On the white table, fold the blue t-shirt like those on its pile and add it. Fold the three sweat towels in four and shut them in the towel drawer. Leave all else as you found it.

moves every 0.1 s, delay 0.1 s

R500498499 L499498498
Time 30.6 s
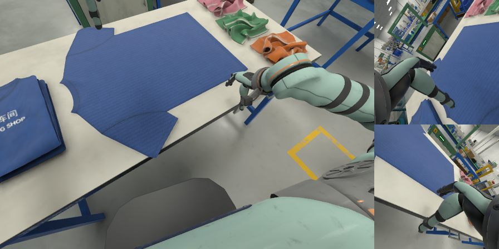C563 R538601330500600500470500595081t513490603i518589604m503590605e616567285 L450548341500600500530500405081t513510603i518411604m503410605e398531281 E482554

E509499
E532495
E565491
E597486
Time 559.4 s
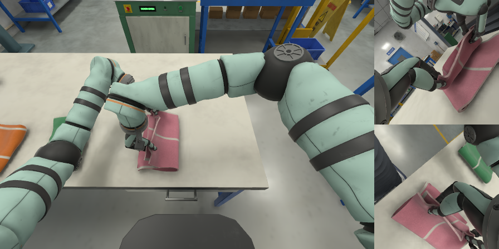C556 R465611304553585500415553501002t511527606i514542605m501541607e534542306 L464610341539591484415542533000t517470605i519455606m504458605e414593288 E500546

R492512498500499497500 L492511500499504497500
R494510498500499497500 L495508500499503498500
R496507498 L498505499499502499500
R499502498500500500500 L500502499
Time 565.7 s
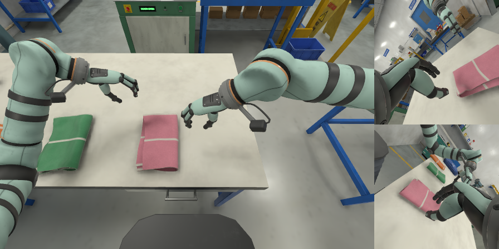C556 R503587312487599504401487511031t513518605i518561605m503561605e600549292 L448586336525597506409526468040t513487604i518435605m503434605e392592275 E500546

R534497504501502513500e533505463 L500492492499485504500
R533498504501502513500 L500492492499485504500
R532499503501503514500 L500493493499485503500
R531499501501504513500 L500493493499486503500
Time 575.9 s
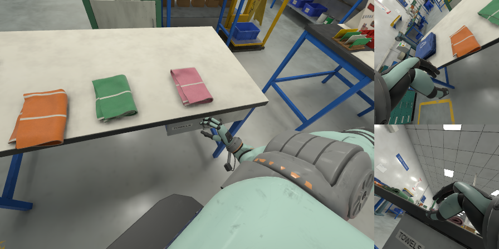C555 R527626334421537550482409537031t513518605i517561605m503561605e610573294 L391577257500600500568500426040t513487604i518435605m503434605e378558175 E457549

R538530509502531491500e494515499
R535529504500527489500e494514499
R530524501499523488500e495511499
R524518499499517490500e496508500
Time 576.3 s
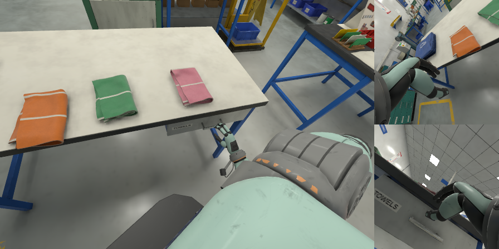C555 R544640339456543579487410542031t513518605i517561605m503561605e607581294 L391577257500600500568500426040t513487604i518435605m503434605e377558175 E457549

R517511498499511493500e497506500
R508505498499506496500e499503499
Re499501501
hold
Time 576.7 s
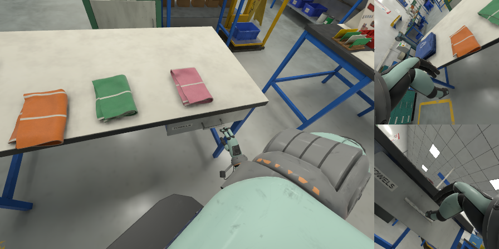C555 R551645338472547584485412545031t513518605i517561605m503561605e606583294 L391577257500600500568500426040t513487604i518435605m503434605e377558175 E457549

R500498500
hold
R500499501
R499500503
R498502506
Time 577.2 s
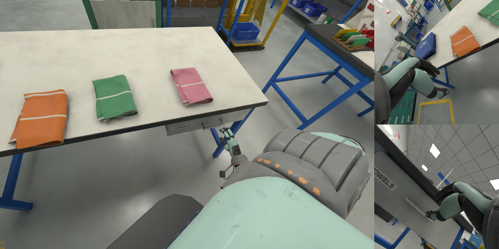C555 R551645339472547584485412545031t513518605i517561605m503561605e606583294 L391577257500600500568500426040t513487604i518435605m503434605e377558175 E457549

R497504509
R496505512
R496507514
R495507515
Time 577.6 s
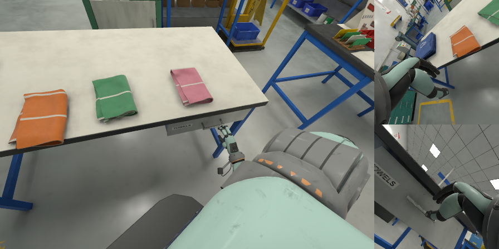C555 R549647343472547584485412545031t513518605i517561605m503561605e604585296 L391577257500600500568500426040t513487604i518435605m503434605e377558175 E457549

R495507515500501500500
R496507514
R496506513
R496505511
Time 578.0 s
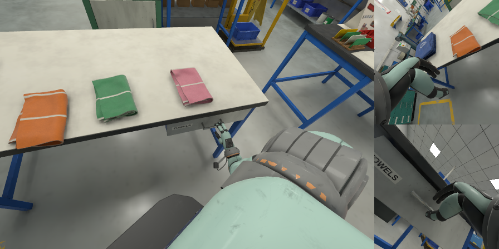C555 R547651350473547584486412545031t513518605i517561605m503561605e600589299 L391577257500600500568500426040t513487604i518435605m503434605e378558175 E457549

R498503508500500500500
R499501505
R499500501
hold
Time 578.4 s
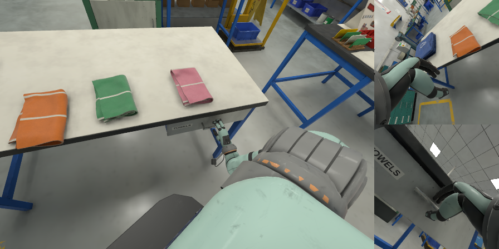C555 R546653354473547584486412545031t513518605i517561605m503561605e598591301 L391577257500600500568500426040t513487604i518435605m503434605e378558175 E457549

hold
Rt500503500i500499500m500499500
Rt500506500i500495500m500496500
hold
Rt500506500i500495500m500496500
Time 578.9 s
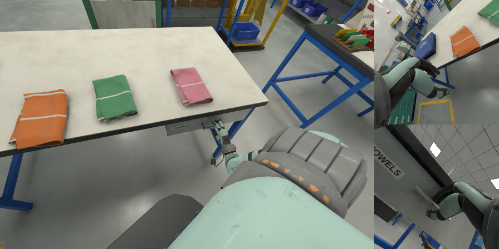C555 R546653354473547584486412545025t513521605i517559605m503559605e598591301 L391577257500600500568500426040t513487604i518435605m503434605e378558175 E457549

Rt500505500i500495500m500496500
Rt500505500i500495500m500496500
Rt500505500i500495500m500496500
Rt500505500i500495500m500496500
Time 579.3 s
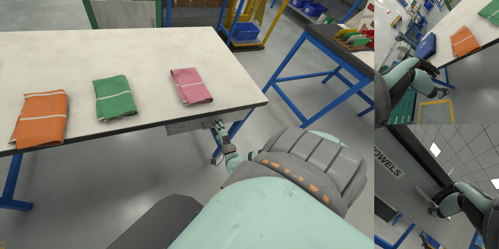C555 R546653354473547584486412545014t513527605i517553605m503554605e598591301 L391577257500600500568500426040t513487604i518435605m503434605e378558175 E457549

Rt500505500i500495500m500496500
Rt500505500i500495500m500496500
Rt500506500i500494500m500496501
Rt500501499i500499499m500496500
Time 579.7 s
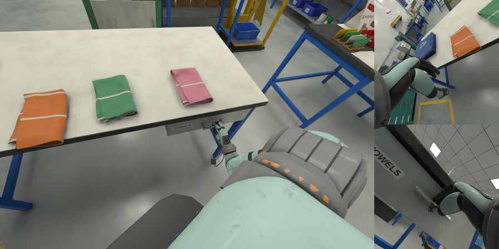C555 R546653354473547584486412545005t513531605i518548606m503550605e598591301 L391577257500600500568500426040t513487604i518435605m503434605e378558175 E457549

Ri500500499m500495500
hold
Rt501513497i500491498m500497499
Rt502522492i499485495m500495497
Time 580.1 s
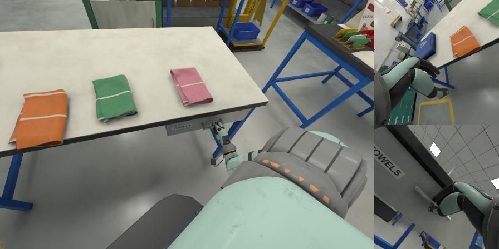C555 R546653354473547584486412545004t513531605i518548605m503547606e598591301 L391577257500600500568500426040t513487604i518435605m503434605e378558175 E457549

Rt503530486i498480491m501492495
hold
Ri498481491
hold
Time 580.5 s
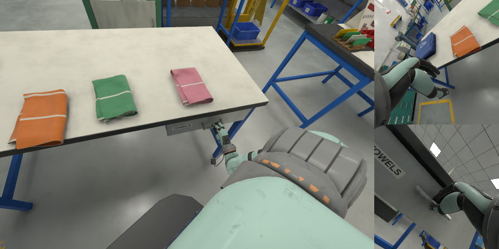C555 R546654354473547584486412545000t513535604i519545605m504545605e598591300 L391577257500600500568500426040t513487604i518435605m503434605e378558175 E457549

hold
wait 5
R502497495
R503497492
R504496488
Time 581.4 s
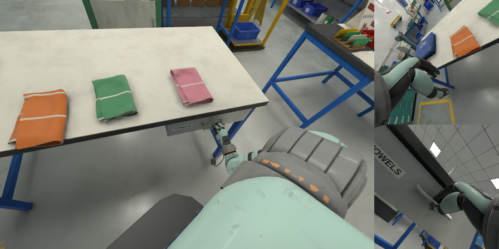C555 R546654354473547584486412545000t513536604i518545605m504545604e598591300 L391577257500600500568500426040t513487604i518435605m503434605e378558175 E457549

R505496485
R505497483
R506497483
R506496482
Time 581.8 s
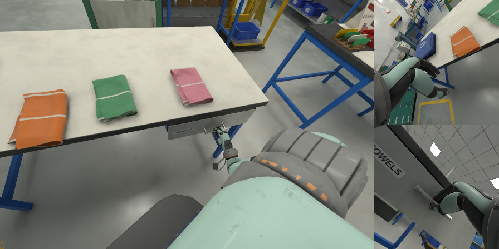C555 R548654348473547584486412545000t513536604i518545605m504545604e599591297 L391577257500600500568500426040t513487604i518435605m503434605e378558175 E457549

R506497482
R506497481
R506497481
R506497481e504498493
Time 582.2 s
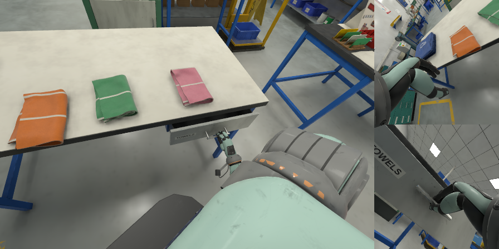C555 R550654342473547584486412545000t513536604i518545605m504544604e601590293 L391577257500600500568500426040t513487604i518435605m503434605e378558175 E457549

R506497482
R506497482t504526487
R506497482
R506497482
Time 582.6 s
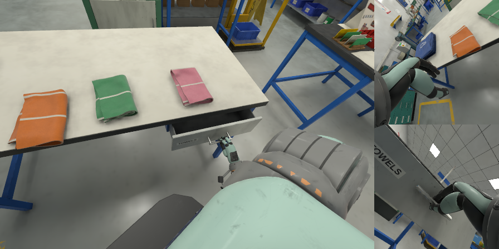C555 R552654335473547584486412545000t513536604i518545605m504544604e603590290 L391577257500600500568500426040t513487604i518435605m503434605e378558175 E457549

R506497481
R506497481
R506497481
R506497482
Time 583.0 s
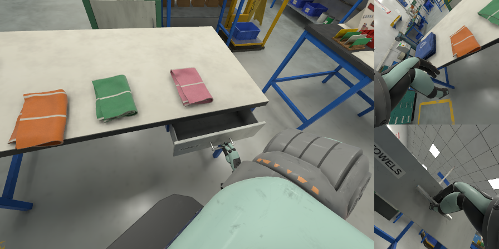C555 R554654328473547584486412545000t513536604i518545605m504544604e604590285 L391577257500600500568500426040t513487604i518435605m503434605e377558175 E457549

R506497482
R505497483
R505497484
R504497487
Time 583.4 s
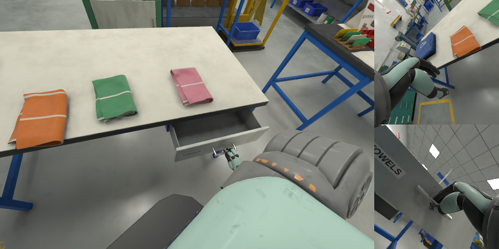C555 R556654322473547584486412545000t513536604i518545605m504544604e605590280 L391577257500600500568500426040t513487604i518435605m503434605e377558175 E457549

R503497490
hold
R501497496
hold
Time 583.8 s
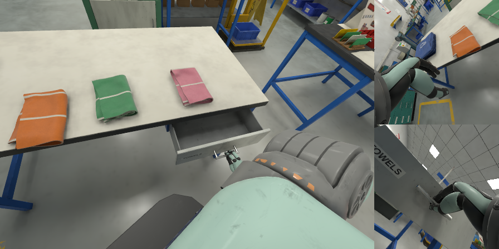C555 R557654319473547584486412545000t513536604i518545605m504544604e606589278 L391577257500600500568500426040t513487604i518435605m503434605e377558175 E457549

hold
R503497491
R505497485
R505497483
R505497483e502498493
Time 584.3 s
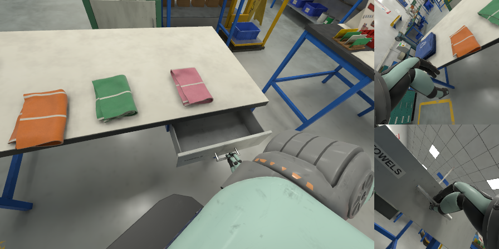C555 R558654316473547584486412545000t513536604i518545605m504544604e606589276 L391577257500600500568500426040t513487604i518435605m503434605e378558175 E457549

R505497484
R505497484
R505497484
R505497484
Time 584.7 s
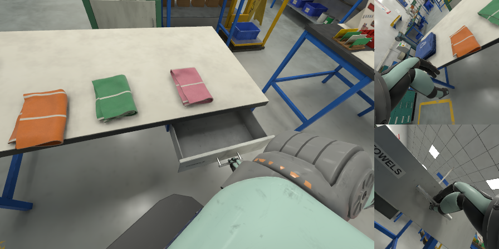C555 R560654310473547584486412545000t513536604i518545605m504544604e607589273 L391577257500600500568500426040t513487604i518435605m503434605e377558175 E457549

R503497489t505526487i498482491m499495498
hold
R501497497
hold
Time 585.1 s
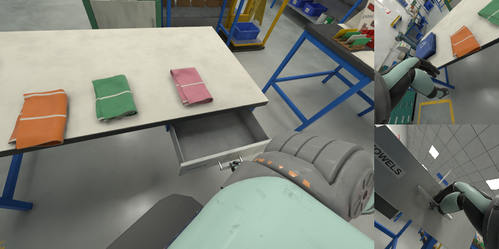C555 R561654307473547584486412545000t513536604i518544605m503544604e607589270 L391577257500600500568500426040t513487604i518435605m503434605e377558175 E457549

hold
R502497493
R503497489
R504497487
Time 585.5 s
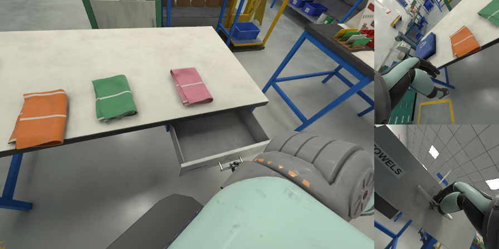C555 R561654306473547584486412545000t514536604i518545605m503544604e607589269 L391577257500600500568500426040t513487604i518435605m503434605e377558175 E457549

R504497488
R504497488
R504497487
R504497487
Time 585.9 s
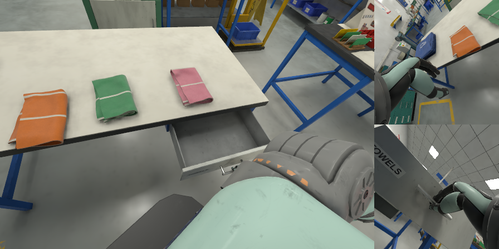C555 R563654302473547584486412545000t514536604i518544605m503544604e607588266 L391577257500600500568500426040t513487604i518435605m503434605e377558175 E457549

R503497488
R502497492
hold
hold
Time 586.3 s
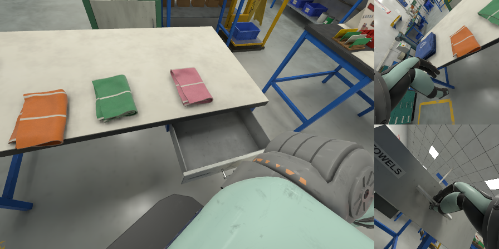C555 R564654299473547584486412545000t514536604i518544605m503543604e607588264 L391577257500600500568500426040t513487604i518435605m503434605e377558175 E457549

R502497494
R503497490
R503497489
R503497489
R503497490
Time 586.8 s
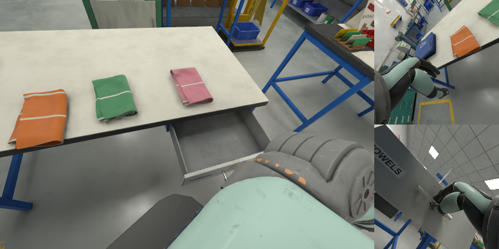C555 R564654297473547584486412545000t514536604i518544605m503543604e607588262 L391577257500600500568500426040t513487604i518435605m503434605e377558175 E457549

R503497490
R503497489
R503497489
hold
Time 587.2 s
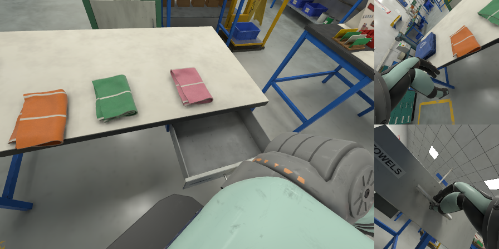C555 R565654294473547584486412545000t514536604i518544605m503543604e607588259 L391577257500600500568500426040t513487604i518435605m503434605e377558175 E457549

hold
hold
R502497494
R503497490
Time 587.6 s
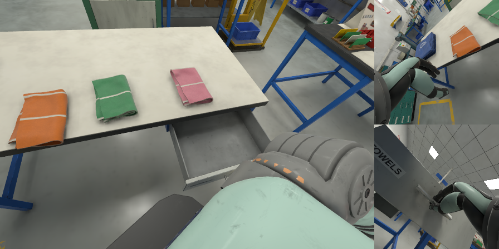C555 R566654293473547584486412545000t514536604i518544605m503543604e607588259 L391577257500600500568500426040t513487604i518435605m503434605e377558175 E457549

R503497489
R503497489e500499496
R503497489t503525487i498481490e500499496
R503497489e500498494
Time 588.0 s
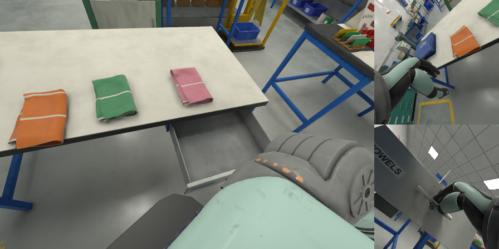C555 R567654289473547584486412545000t514536604i518544605m503543604e607587257 L391577257500600500568500426040t513487604i518435605m503434605e377558175 E457549

R503497489e500497493
R504497490e500498494
R503497492
hold
